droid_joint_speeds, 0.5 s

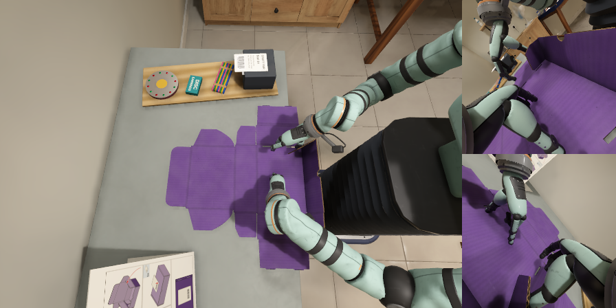R joints 16 13 -30 117 31 -103 61, 424 -91 853, 3 0 -100, 99 15 3, 43, tips 12 2 99, 13 77 101, 5 37 62. L joints 36 14 -26 80 86 -96 -29, 456 34 810, 0 0 -100, 2 100 0, 61, tips 13 11 103, 13 -89 104, 5 -37 62. Torso joints 285. Base. Camera 592 174 1533, 1 -33 -94, -100 -2 0

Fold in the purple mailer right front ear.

[0.01, -0.02, -0.22, 0.01, -0.06, -0.10, 0.23, 0.47, 0.003, -0.002, 0.000, 0.000, 0.000, 0.000, 0.000, 0.000, 0.000, 0.00, 0.00, 0.00, 0.00, 0.00, 0.00, 0.00, 0.42, 0.000, 0.000, 0.000, -0.002, 0.003, 0.001, 0.000, 0.000, 0.000, 0.000, 0.000, 0.000, 0.000]
